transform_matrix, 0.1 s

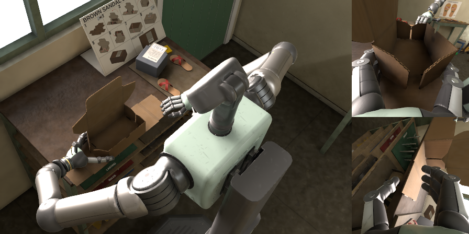R 438 -257 855, 46 75 -48, 25 41 88, 49, tips 0 -34 145, 23 33 147, 0 33 147, -23 33 147. L 517 89 875, -4 -98 -20, -100 4 1, 126, tips 0 84 140, 23 -70 147, 0 -70 147, -23 -71 147. Base. Camera -224 608 2348, 34 -47 -81, -74 -67 8
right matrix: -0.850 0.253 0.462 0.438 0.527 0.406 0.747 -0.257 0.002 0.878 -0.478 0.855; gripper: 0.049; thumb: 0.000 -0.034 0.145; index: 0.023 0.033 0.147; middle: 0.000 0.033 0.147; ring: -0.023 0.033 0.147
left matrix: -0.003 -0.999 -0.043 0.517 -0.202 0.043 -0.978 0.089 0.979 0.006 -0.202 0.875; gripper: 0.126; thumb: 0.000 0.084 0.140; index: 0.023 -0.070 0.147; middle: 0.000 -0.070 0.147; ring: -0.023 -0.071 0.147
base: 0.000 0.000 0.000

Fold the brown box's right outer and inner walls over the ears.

right matrix: -0.857 0.246 0.453 0.451 0.515 0.404 0.756 -0.252 0.003 0.881 -0.473 0.864; gripper: 0.050; index: 0.023 0.032 0.147; middle: 0.000 0.032 0.147
left matrix: -0.003 -0.999 -0.045 0.517 -0.204 0.044 -0.978 0.089 0.979 0.006 -0.203 0.872; gripper: 0.122; thumb: 0.000 0.069 0.147; index: 0.023 -0.063 0.149; middle: 0.000 -0.060 0.150; ring: -0.023 -0.061 0.150
